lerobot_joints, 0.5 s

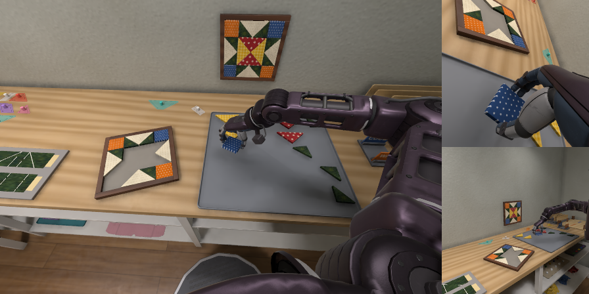R joints 87 66 -98 118 76 -45 12, 461 -171 81, 0 0 -100, 71 70 0, 51, tips 13 8 105, 20 73 106, 5 72 105, -9 35 51, -18 34 47. Torso joints 625. Base. Head -17 52. Camera 123 -25 519, 59 -18 -78, -29 -96 0
{"j1.pos": 86.6, "j2.pos": 66.1, "j3.pos": -97.7, "j4.pos": 118.1, "j5.pos": 76.4, "j6.pos": -44.7, "j7.pos": 11.5, "grip.pos": 64, "thumb_x.pos": 12.6, "thumb_y.pos": 8.4, "thumb_z.pos": 104.6, "index_x.pos": 19.9, "index_y.pos": 72.6, "index_z.pos": 105.5, "middle_x.pos": 5.3, "middle_y.pos": 72.1, "middle_z.pos": 105.4, "ring_x.pos": -8.8, "ring_y.pos": 34.6, "ring_z.pos": 51.5, "little_x.pos": -18.0, "little_y.pos": 33.8, "little_z.pos": 46.7, "t1.pos": 624.7, "forward.pos": 0.0, "left.pos": 0.0, "turn_left.pos": 0.0, "pan.pos": -17.1, "tilt.pos": 51.6}

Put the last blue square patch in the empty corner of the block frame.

{"j1.pos": 84.9, "j2.pos": 45.3, "j3.pos": -95.2, "j4.pos": 114.2, "j5.pos": 74.1, "j6.pos": -47.4, "j7.pos": 14.8, "grip.pos": 46, "thumb_x.pos": 12.6, "thumb_y.pos": 12.8, "thumb_z.pos": 104.5, "index_x.pos": 19.6, "index_y.pos": 71.6, "index_z.pos": 105.6, "middle_x.pos": 5.5, "middle_y.pos": 69.9, "middle_z.pos": 105.1, "ring_x.pos": -8.9, "ring_y.pos": 34.8, "ring_z.pos": 51.4, "little_x.pos": -17.7, "little_y.pos": 33.8, "little_z.pos": 46.7, "t1.pos": 624.7, "forward.pos": 0.0, "left.pos": 0.2, "turn_left.pos": 0.0, "pan.pos": -17.1, "tilt.pos": 51.6}
